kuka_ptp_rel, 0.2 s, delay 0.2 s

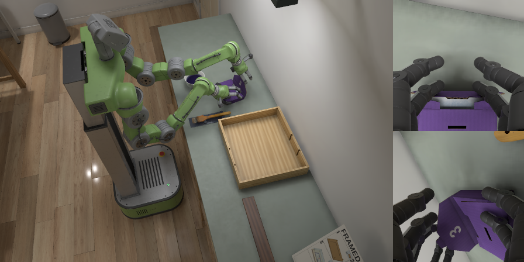R joints -22 -8 55 82 138 99 5, 622 -29 61, 74 9 -67, -66 31 -69, 60, tips 18 -38 147, 18 38 146, -18 38 146, -18 -38 147. L joints -14 37 51 29 30 -116 148, 723 75 89, 40 5 -92, 13 -99 0, 37, tips 18 27 146, 18 -26 147, -18 -27 147, -18 27 147. Torso joints 535. Base. Camera 197 -1199 1429, 10 59 -80, 97 -25 -7

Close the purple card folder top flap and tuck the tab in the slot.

R: GRIP(60.5)
L: PTP_REL {A1 -0.17, A2 -3.03, A3 4.46, A4 -1.67, A5 3.87, A6 -4.26, A7 3.07}
L: GRIP(37.6)
L: SET_middle({middle_x 0.0, middle_y -1.1, middle_z 0.3})
